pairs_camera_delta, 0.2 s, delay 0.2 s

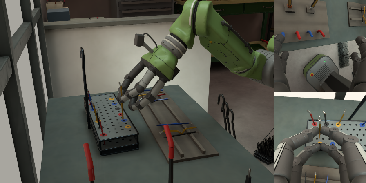R -20 21 715, -64 76 5, -34 -34 88, 0, tips 18 -8 146, 18 7 147, -18 6 146, -18 -6 146. L 301 93 430, -46 64 61, -8 -72 69, 126, tips 18 74 147, 18 -74 147, -18 -74 147, -18 74 147. Base. Camera 394, -3 -93 -37

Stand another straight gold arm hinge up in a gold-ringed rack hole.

R: position x=+5 y=+4 z=+2 rotation rx=+0.8 ry=-0.1 rz=-0.1 thumb thumb_x=+0 thumb_y=+4 thumb_z=-2 index index_x=+0 index_y=-5 index_z=-2 middle middle_x=+0 middle_y=-5 middle_z=-2 ring ring_x=+0 ring_y=+5 ring_z=-2 | L: position x=+0 y=+0 z=+0
